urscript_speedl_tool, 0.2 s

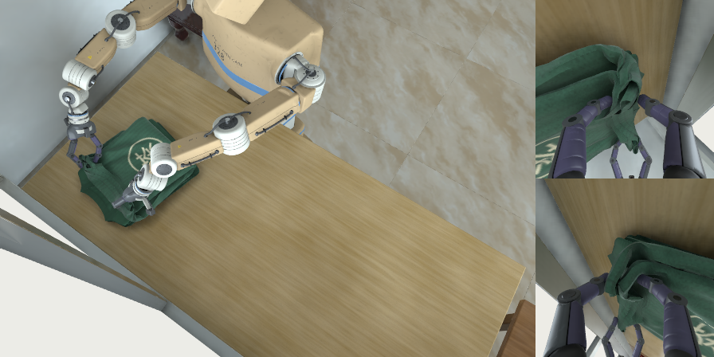R -602 1246 595, -4 81 -58, 64 47 61, 36, tips 0 -27 146, 0 26 147. L -453 1247 450, -58 81 -2, -64 -47 -61, 35, tips 0 27 146, 0 -25 147. Base. Camera 2117, 1 92 39, 100 -1 0

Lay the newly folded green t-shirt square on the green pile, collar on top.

speedl(in_tool([0.004, -0.014, 0.007, 0.03, -0.01, -0.03]), a=5) # right
rq_move(180) # right
set_thumb([0.000, 0.000, 0.000]) # right
set_index([0.000, 0.000, 0.000]) # right
speedl(in_tool([0.004, 0.018, 0.009, -0.07, -0.03, 0.02]), a=5) # left
rq_move(179) # left
set_thumb([0.000, 0.000, 0.000]) # left
set_index([0.000, -0.007, -0.001]) # left
set_base([0.000, 0.000, 0.00])
